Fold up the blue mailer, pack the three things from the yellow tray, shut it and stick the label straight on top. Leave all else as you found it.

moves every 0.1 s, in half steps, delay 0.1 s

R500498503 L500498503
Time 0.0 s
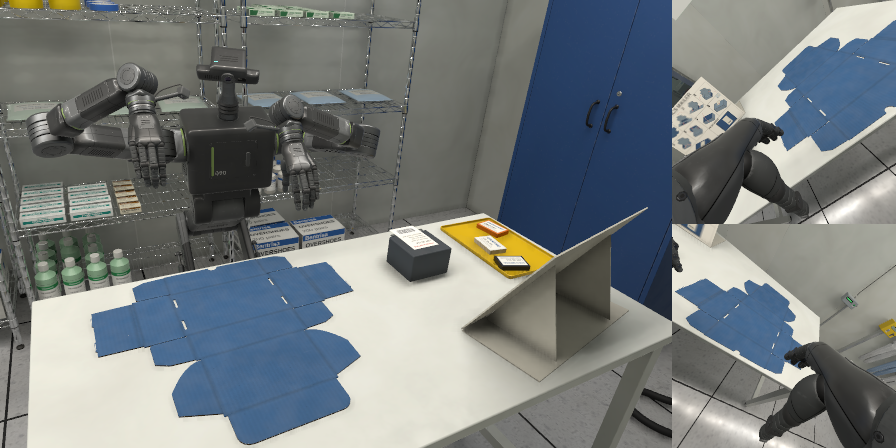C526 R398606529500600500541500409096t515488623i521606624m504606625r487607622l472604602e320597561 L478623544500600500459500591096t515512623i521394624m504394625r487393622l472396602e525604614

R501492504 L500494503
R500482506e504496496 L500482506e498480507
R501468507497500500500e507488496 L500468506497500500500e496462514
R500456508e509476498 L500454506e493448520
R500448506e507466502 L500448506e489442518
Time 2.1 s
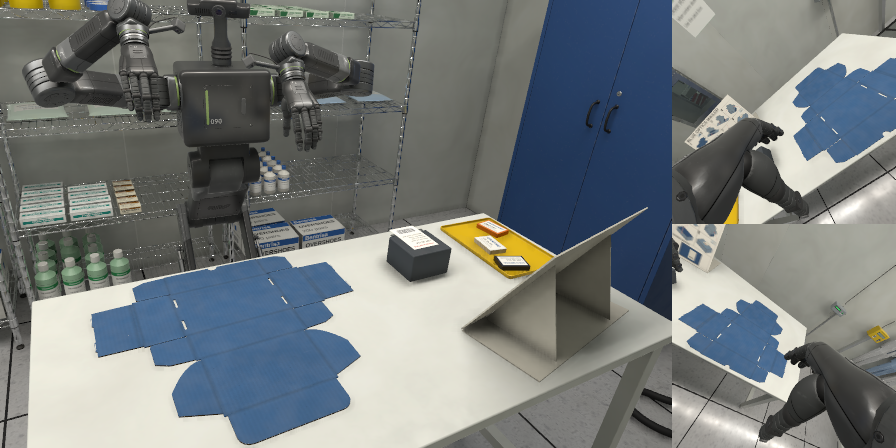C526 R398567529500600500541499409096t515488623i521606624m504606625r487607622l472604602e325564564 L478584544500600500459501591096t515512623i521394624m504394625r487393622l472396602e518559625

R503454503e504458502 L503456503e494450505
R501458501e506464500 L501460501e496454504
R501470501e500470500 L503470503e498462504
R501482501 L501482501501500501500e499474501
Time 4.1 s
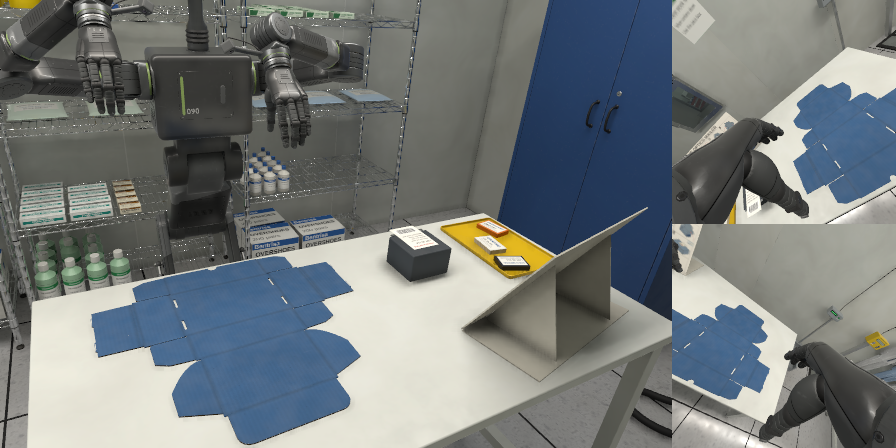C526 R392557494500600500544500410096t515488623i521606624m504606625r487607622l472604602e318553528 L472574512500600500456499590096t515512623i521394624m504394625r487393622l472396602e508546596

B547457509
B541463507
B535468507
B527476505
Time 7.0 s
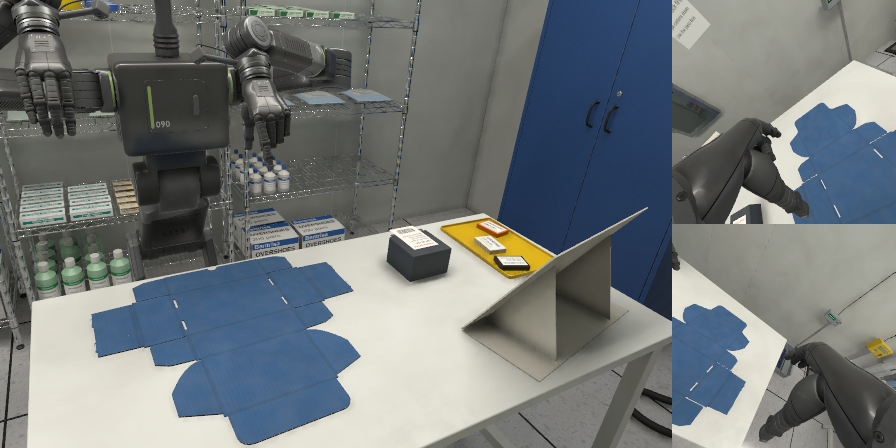C526 R387557459500600500547500412096t515488623i521606624m504606625r487607622l472604602e311553490 L466574480500600500453500588072t515512623i515395624m506456575r490460566l479461562e499546564

Ri496500500m501453483r500460494l502476507
Ri495500500m502445459r502440468l506444494
Rm502462455r503450451l507440465
Ri498500500m501486468r503477455l504464454
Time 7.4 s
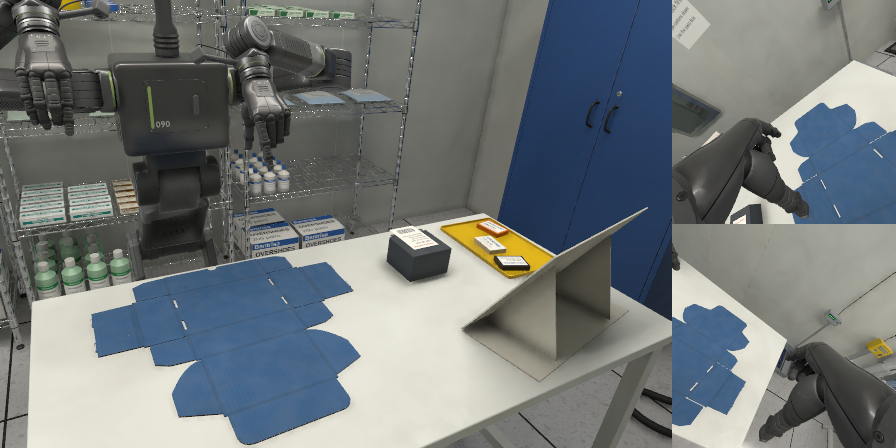C526 R387557459500600500547500412079t515488623i517606624m505558606r487563613l474574609e311553490 L466574480500600500453500588072t515512623i515395624m506456575r490460566l479461560e499546564

Rl501492468
Rl500501486
Rr500500497
Rl501500497
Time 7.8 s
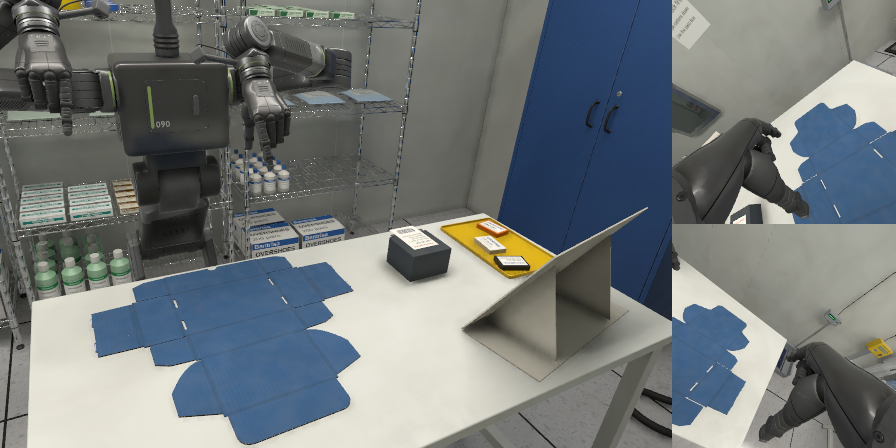C526 R387557459500600500547500412072t515488623i515605624m506544575r490540568l478539563e311553490 L466574480500600500453500588072t515512623i515395624m506456575r490460566l479461560e499546564

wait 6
L500498503
L496500501498500504500
L489504499498500510500
L477508499495502518500
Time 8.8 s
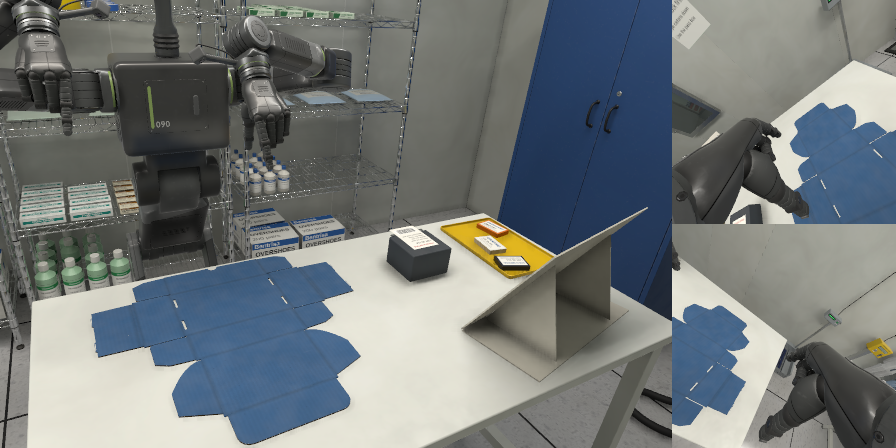C526 R387557459500600500547500412072t515488623i515606624m506544574r490540566l479539560e312553490 L466574479499600500453499588072t515512623i515395624m506456575r490460566l479461560e499546564

L466510496493502528500e507514502
L455510495491500538500e510516505
L445506493491500546500e511518506
L434504495490498555500e514530506
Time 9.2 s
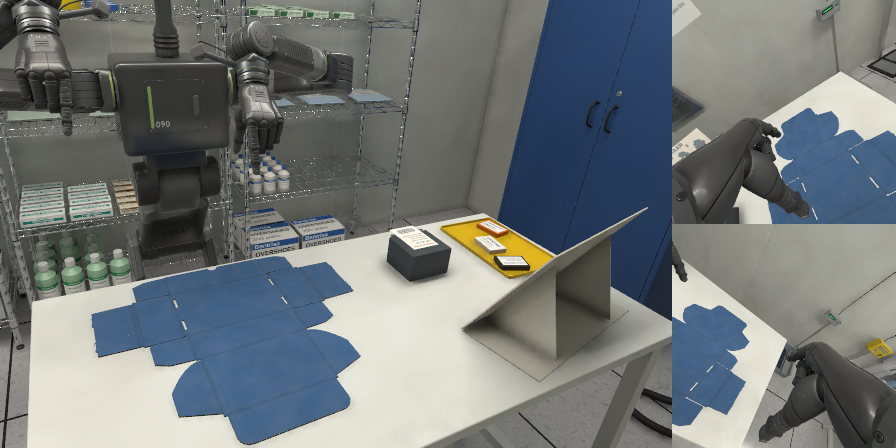C526 R387557459500600500547500412072t515488623i515606624m506544574r490540566l479539560e312553490 L459576478482598496454495588072t515512623i515395624m506456575r490460566l479461560e500549565

L427496496491496565500e514532506
L421488499492494575500e518538511
L422472501493492585500e519546512
L426458505498490593500e518550511
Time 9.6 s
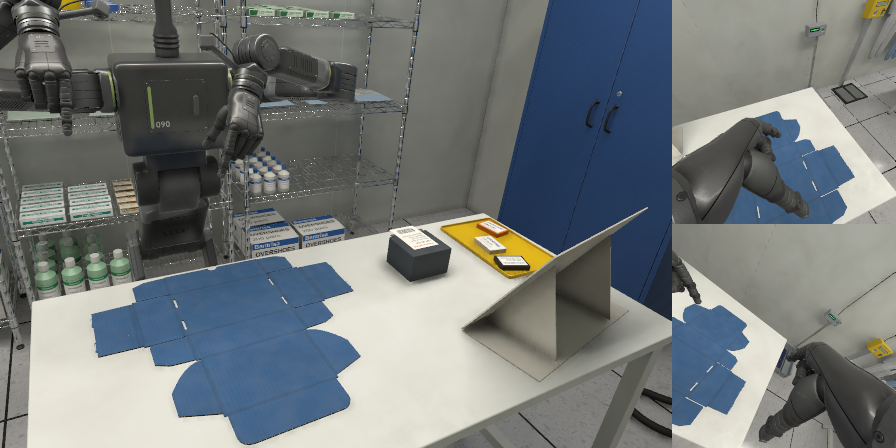C526 R387557459500600500547500412072t515488623i515606624m506544574r490540566l479539560e312553490 L445576477449586491456483588072t515512623i515395624m506456575r490460566l479461560e503555566

L434440508502488603500e518550514
L449424509507484609500e518552516
L466414510513482618500e517554519
L488408511521482621500e516554521
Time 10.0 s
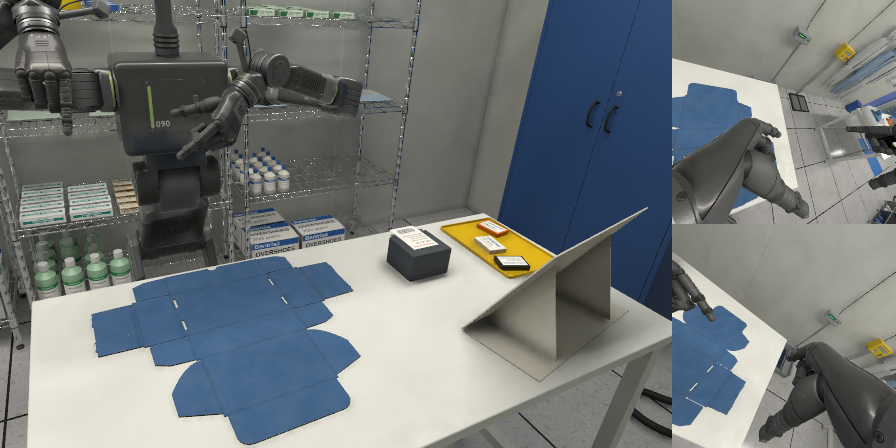C526 R387557459500600500547500412072t515488623i515606624m506544574r490540566l479539560e311553490 L430565477409539485468458585072t515512623i515395624m506456575r490460566l479461560e507564569

L508406512529484630500e517554528
L527422508542486635500e513552523
L539442505553490638500e510550523
L551468500564494642500
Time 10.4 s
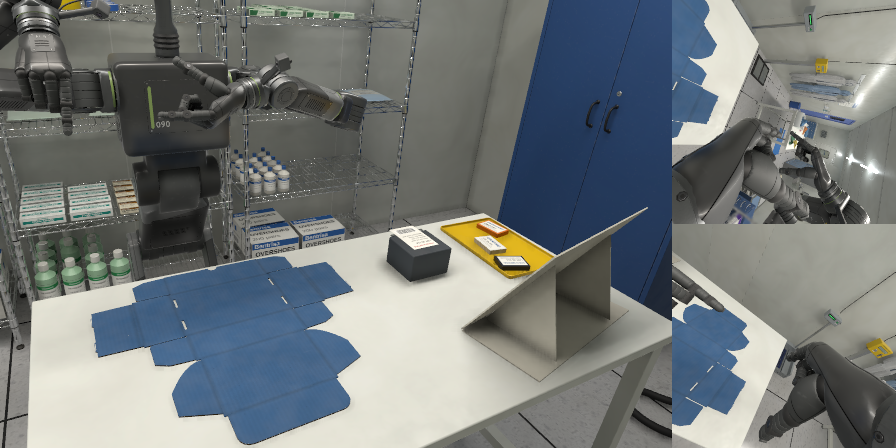C526 R387557459500600500547500412072t515488623i515606624m506544574r490540566l479539560e312553490 L429543478416455471513431571072t515512623i515395624m506456575r490460566l479461560e510573573

L561494496568498643500
L568524492571500644500
L573552491572498642500e503546521
L574578492573496639500e503540524
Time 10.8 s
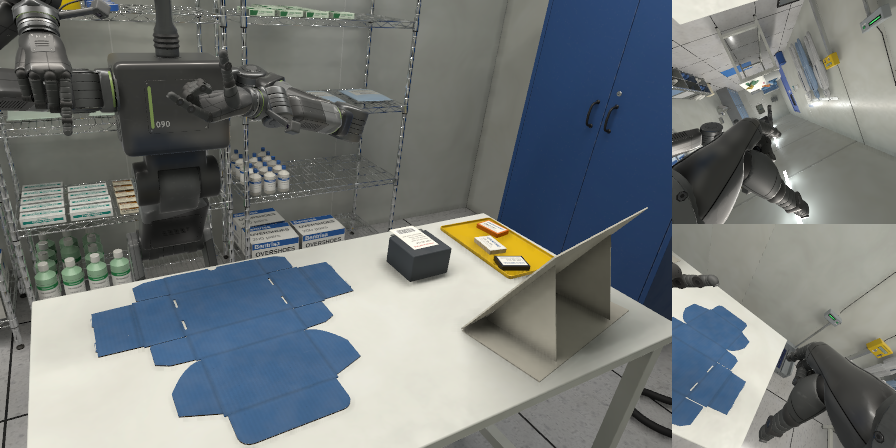C526 R387557459500600500547500412072t515488623i515606624m506544574r490540566l479539560e312553490 L442540475481424438575448542072t515512623i515395624m506456575r490460566l479461560e511582578

L570602496571494638500e503536524
L561622504570490634500e502538526
L550640517569484629500e502536526
L540648532566478624500e502532526
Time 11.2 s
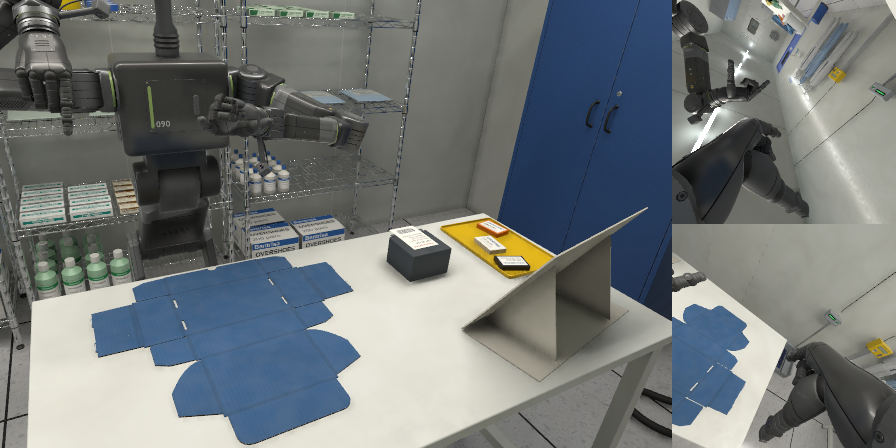C526 R387557459500600500547500412072t515488623i515606624m506544574r490540566l479539560e312553490 L457557472533465412594505533072t515512623i515395624m506456575r490460566l479461560e512589583

L528650545563472613500e502526523
L517646557559466603500e502524523
L508644568556462595500e500524521
L501632578554460583500e500522521
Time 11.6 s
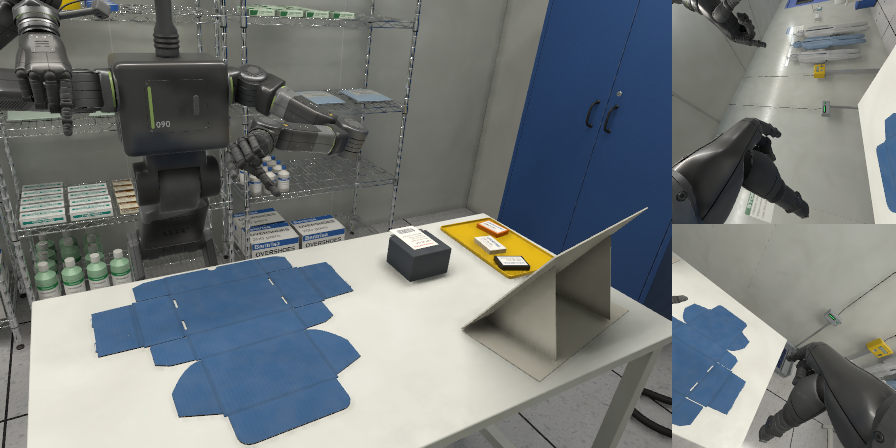C526 R387557459500600500547500412072t515488623i515606624m506544574r490540566l479539560e312553490 L465593480543547423555554564072t515512623i515395624m506456575r490460566l479461560e513595588

L497620583552460572500e499520520
L492604586548460562500e499516517
L490590584544460552500e499514514
L490576582539462543500e499512514
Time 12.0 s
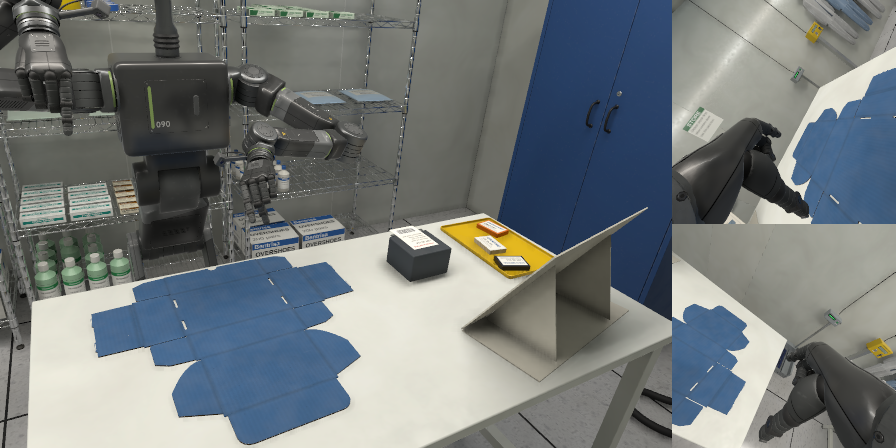C526 R387557459500600500547500412072t515488623i515606624m506544574r490540566l479539560e312553490 L464619497525587456508543590072t515512623i515395624m506456575r490460566l479461560e513600592

L491562576534466534500e498510513
L493548566529472525500e498508510
L492538556526476520500e500508506
L496528544521482514500e498506504
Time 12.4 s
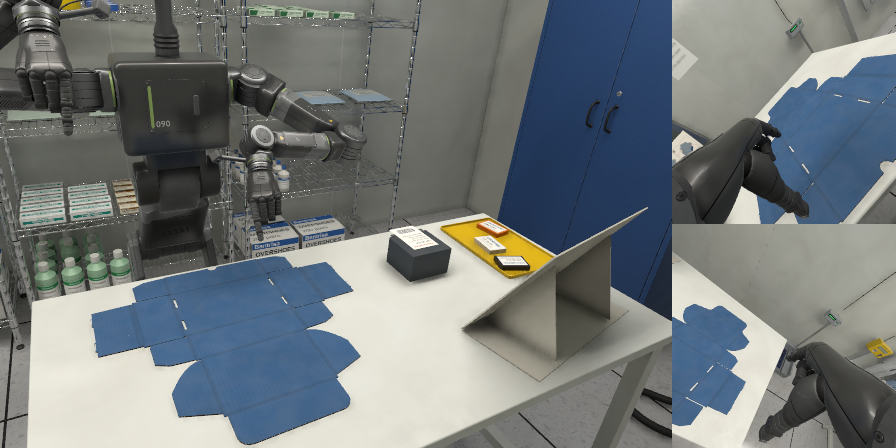C526 R387557459500600500547500412072t515488623i515606624m506544574r490540566l479539560e312553490 L461633513508598482478519596072t515512623i515395624m506456575r490460566l479461560e512602596

L496518531514488509500e500502503
L498508518507494505500
hold
hold
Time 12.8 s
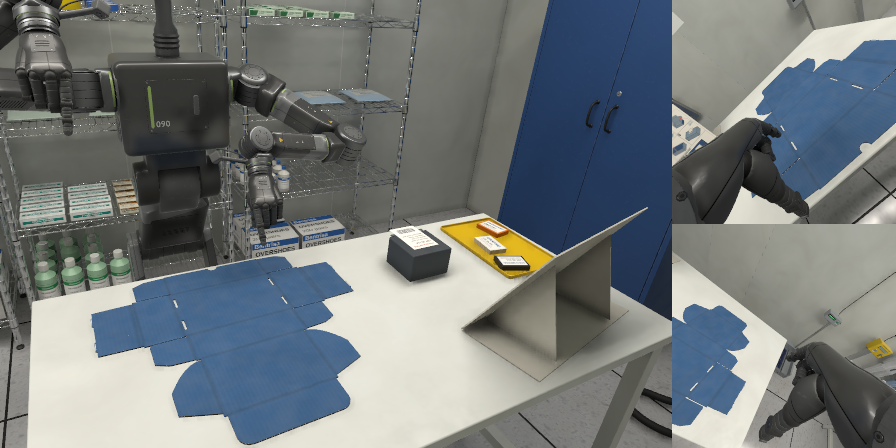C526 R387557459500600500547500412072t515488623i515606624m506544574r490540566l479539560e312553490 L460637520502600493468507595072t515512623i515395624m506456575r490460566l479461560e512603596

L501498501
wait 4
L500496503
hold
hold
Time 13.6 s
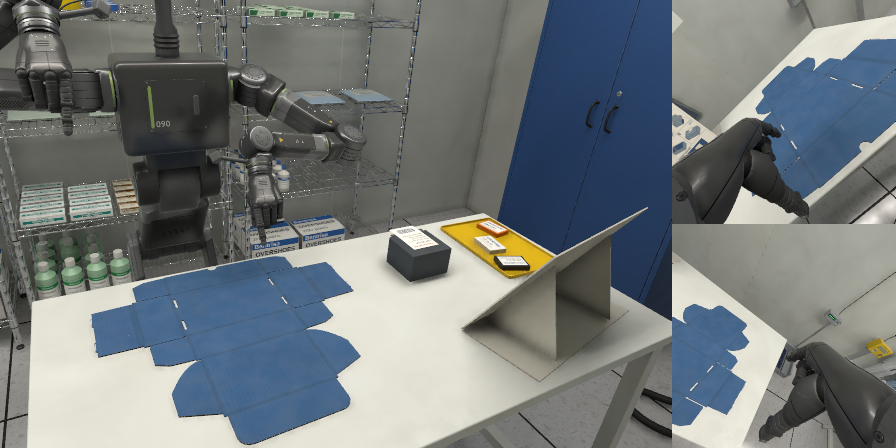C526 R387557459500600500547500412072t515488623i515606624m506544574r490540566l479539560e312553490 L460637520502600493468507595072t515512623i515395624m506456575r490460566l479461560e512603596

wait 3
R501500504
R505502506501498499500
R514506509506494497500
R522512512510490493500
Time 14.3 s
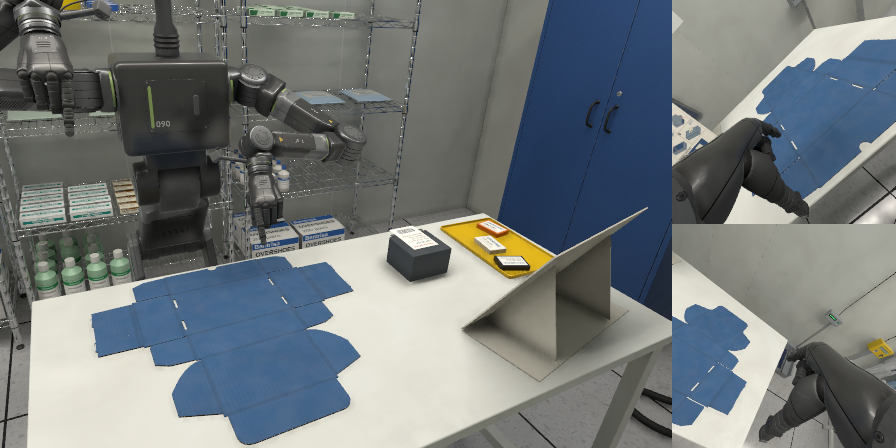C526 R388557459501600501548500412072t515488623i515606624m506544574r490540566l479539560e312553490 L460637520502600493468507595072t515512623i515395624m506456575r490460566l479461560e513603596

R530518518513488491500e501504499
R536520524515486489500e501504499
R542522532520484487500e501504499
R549526536525482483500e504512496
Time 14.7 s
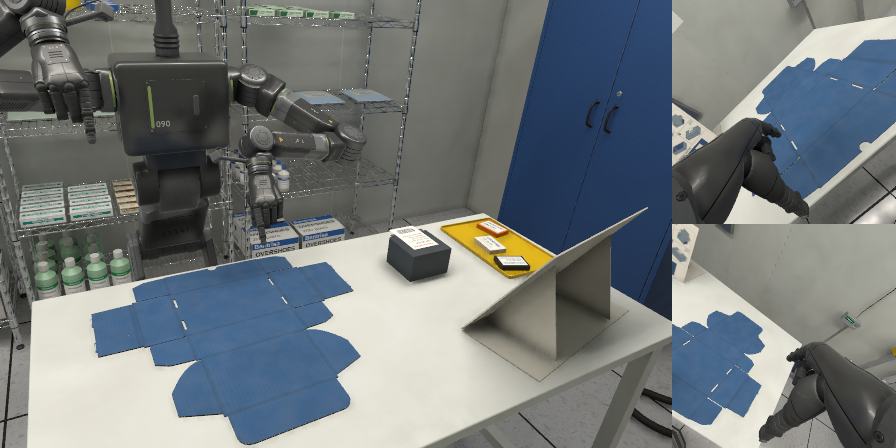C526 R393561462505600508554504416072t515488623i515606624m506544574r490540566l479539560e312554489 L460637520502600493468507595072t515512623i515395624m506456575r490460566l479461560e513603596

R555528542529480479500e504514496
R559526550534480478500e504514496
R563522554538480474500e503510497
R564514558543482469500e504516496 L500498503
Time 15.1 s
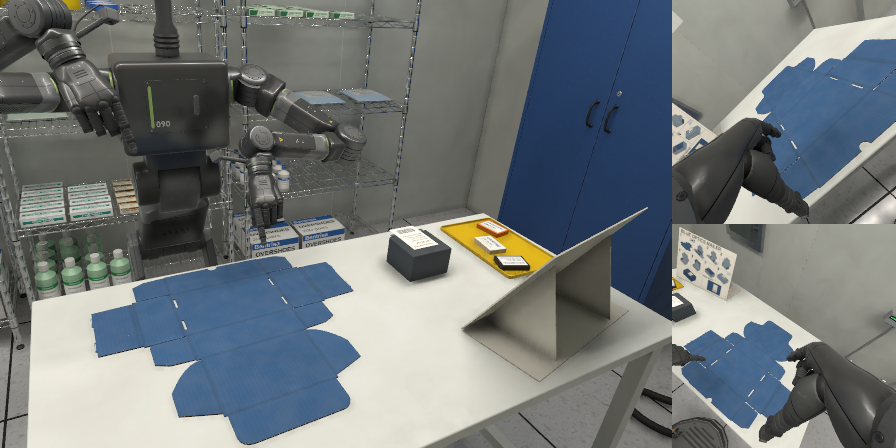C526 R406567472517593532567513427072t515488623i515606624m506544574r490540566l479539560e313557489 L460637520502600493468507595072t515512623i515395624m506456575r490460566l479461560e513603596

R564508558548486467500e504518496
R564502558554490464500e510522493
R564492553558494463500e509524495
R563484543564500461500e506522497
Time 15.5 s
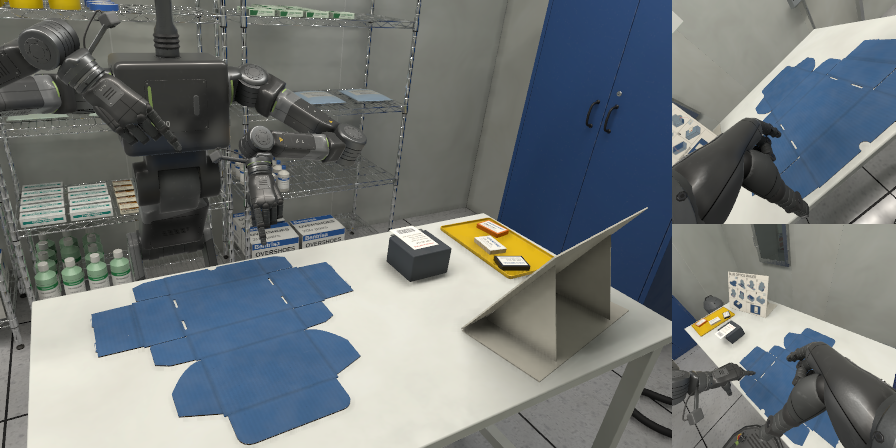C526 R419567484531573561577519439072t515488623i515606624m506544574r490540566l479539560e315560488 L460637520502600493468507595072t515512623i515395624m506456575r490460566l479461560e513603596

R561476528570508461500e506524495
R559468511573516461500e504524496
R556470490577522463500e507532496
R551474467581530467500e507530496
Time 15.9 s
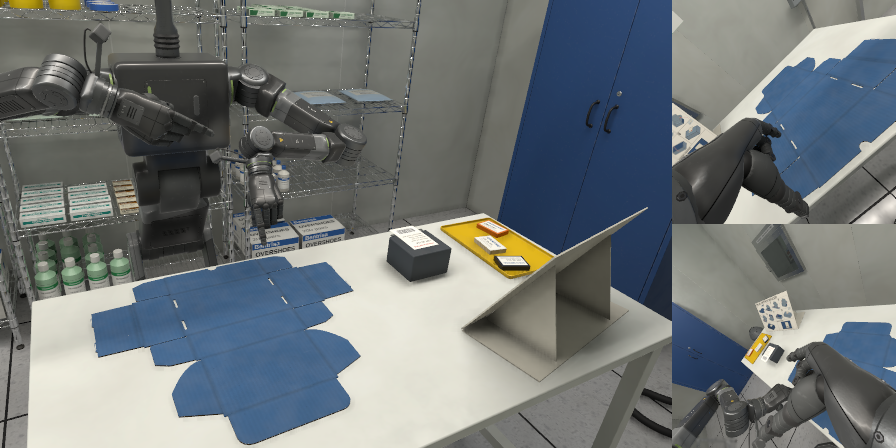C526 R430562489547535581579524444072t515488623i515606624m506544574r490540566l479539560e316564487 L460637520502600493468507595072t515512623i515395624m506456575r490460566l479461560e513603596

R548484448583534473500e510530496
R544502438589536479500e509534498
R540514434594538485500e511534498
R536540430597540493500e511532498
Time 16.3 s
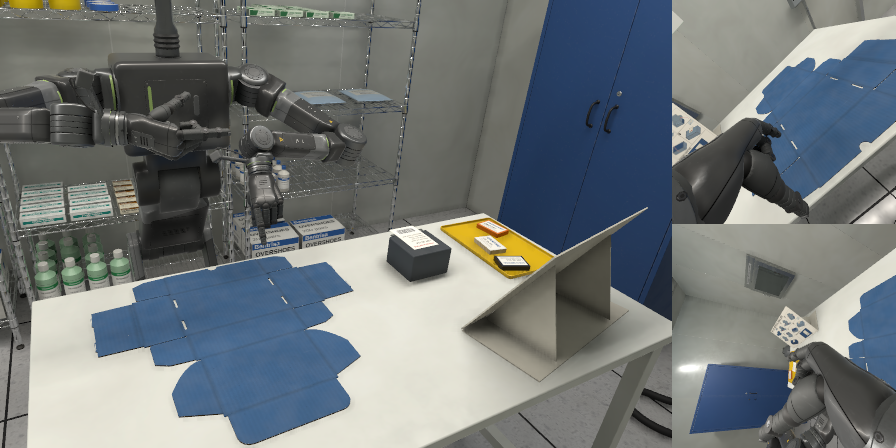C526 R442557478567472569573543447072t515488623i515606624m506544574r490540566l479539560e318570486 L460637520502600493468507595072t515512623i515395624m506456575r490460566l479461560e513603596

R532568425600540501500e514536498
R526596422602542508500e513536499
R518626424603544515500e516534499
R509656438601544522500
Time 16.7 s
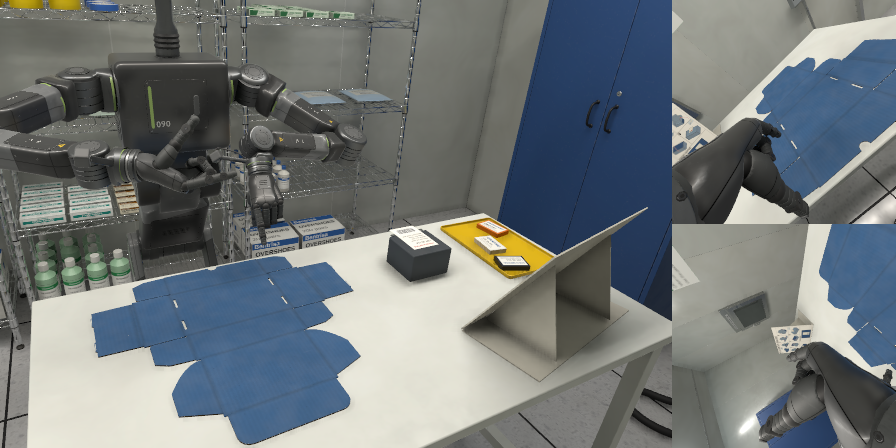C526 R448570461580443517560574468072t515488623i515606624m506544574r490540566l479539560e321577485 L460637520502600493468507595072t515512623i515395624m506456575r490460566l479461560e513603597

R499680455599544529500
R487686468596544534500e515532502
R477674472589544538500e518520499
R469648472577542541500e524510497
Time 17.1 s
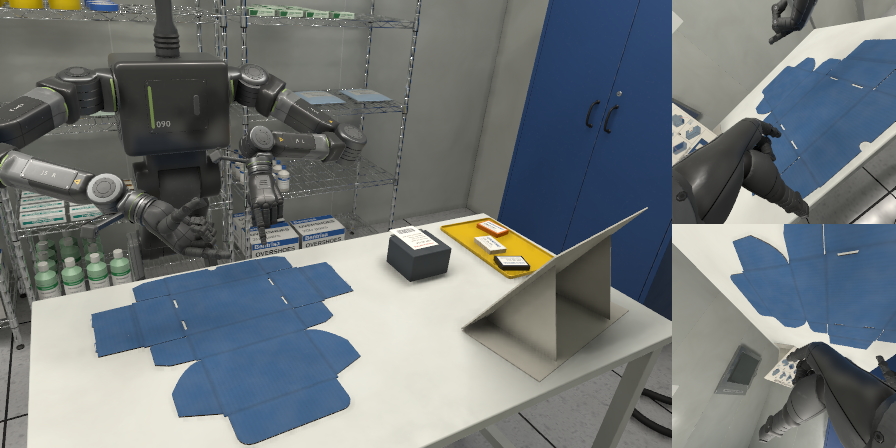C526 R448601450586461466543590504072t515488623i515606624m506544574r490540566l479539560e324583486 L460637520502600493468507595072t515512623i515395624m506456575r490460566l479461560e513603596

R463628474569540540500e527498494
R462610488566538540500e531494493
R464602503575542535500e537500493
R484576512582554522500e550512495
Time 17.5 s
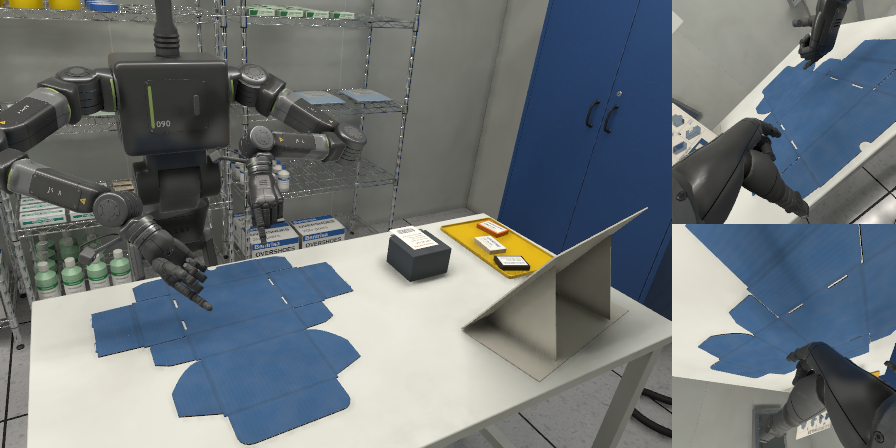C526 R440633444573515433523586545072t515488623i515606624m506544574r490540566l479539560e328585485 L460637520502600493468507595072t515512623i515395624m506456575r490460566l479461560e513603597

R505546512583564508500e554524500
R521522514577568498500e557530503
R522516518570564496500e549532507
R522512524564560496500e545530508
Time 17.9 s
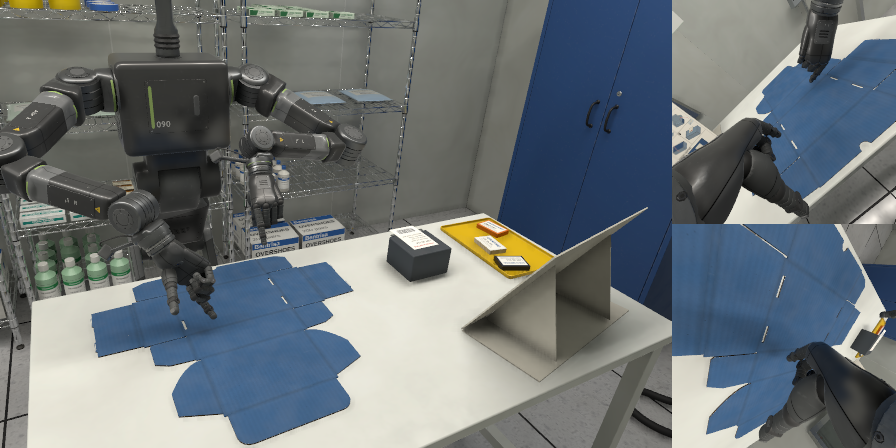C526 R440644446542557429545555570072t515488623i515606624m506544574r490540566l479539560e338588485 L460637520502600493468507595072t515512623i515395624m506456575r490460566l479461560e513603596

R518512529561556499500e541530509
R515510532559554500500e538528509
R515508535558550501500e536526510
R517508536555546501500e535524512
